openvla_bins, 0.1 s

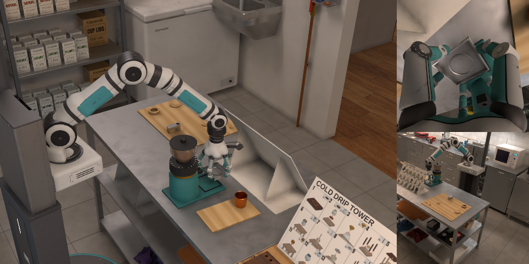R 69 157 2149, -2 84 54, -83 29 -48, 84, tips 0 -52 146, 51 -17 147, 29 40 146, -29 40 146, -50 -17 147. Base. Camera 2146, 1 -84 -54

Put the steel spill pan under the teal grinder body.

122 134 127 128 128 128 112 128 128 128 128 128 128 128 128 128 128 128 128 128 128 128 128 128 128
